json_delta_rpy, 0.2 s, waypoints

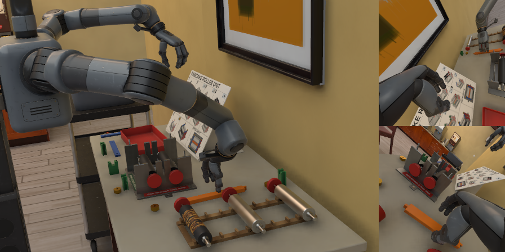R 511 -220 45, 1 9 -100, 4 100 9, 50, tips 17 13 124, 27 80 125, 6 80 125, -16 80 121. L 580 259 341, 0 -1 -100, -70 72 0, 29, tips 17 -24 123, 26 -70 124, 6 -70 125, -15 -70 121. Base. Camera -26 -1446 666, 34 89 -31, 92 -38 -8

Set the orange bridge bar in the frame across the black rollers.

{"right": {"position": {"x": 0.0, "y": 0.1, "z": -8.1}, "rotation": {"roll": 0.3, "pitch": 0.4, "yaw": 0.5}, "grip": 0.45, "thumb": {"thumb_x": 0.0, "thumb_y": 5.0, "thumb_z": 0.0}, "index": {"index_x": 0.0, "index_y": -5.0, "index_z": 0.0}, "middle": {"middle_x": 0.0, "middle_y": -6.0, "middle_z": 0.0}, "ring": {"ring_x": 0.0, "ring_y": -5.0, "ring_z": 0.0}}, "left": {"position": {"x": -0.2, "y": 0.0, "z": 0.0}, "thumb": {"thumb_x": -0.1, "thumb_y": 0.7, "thumb_z": 0.4}, "index": {"index_x": 0.3, "index_y": 0.2, "index_z": 0.0}, "middle": {"middle_x": 0.0, "middle_y": 0.6, "middle_z": -0.4}, "ring": {"ring_x": -0.5, "ring_y": -0.2, "ring_z": 0.1}}}
